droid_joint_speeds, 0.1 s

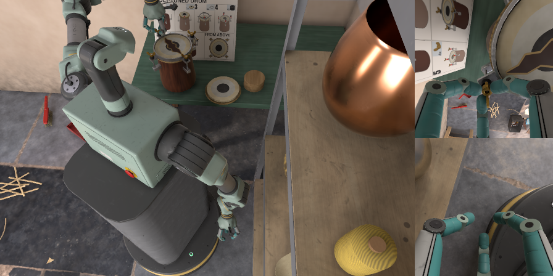R joints 17 20 -108 39 -135 47 117, 88 -314 333, -34 -25 -91, -28 95 -15, 36, tips 0 -26 146, 22 13 147, -22 13 147. L joints 113 48 -116 82 -105 101 -111, 549 356 991, 0 -1 -100, -33 -94 1, 15, tips 0 19 131, 11 -6 131, -11 -9 132. Torso joints 337. Base. Camera -224 -482 1839, 42 33 -85, 56 -83 -4

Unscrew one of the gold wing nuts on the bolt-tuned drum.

[0.00, 0.00, 0.00, 0.01, -0.01, 0.01, 0.01, 0.75, 0.000, 0.000, 0.000, 0.000, 0.000, 0.000, 0.000, 0.000, 0.000, -0.06, 0.07, 0.14, 0.06, -0.12, 0.10, 2.22, 1.00, 0.000, 0.005, -0.012, 0.000, 0.000, 0.000, 0.000, 0.000, 0.000, -0.001, 0.000, 0.000, 0.00]
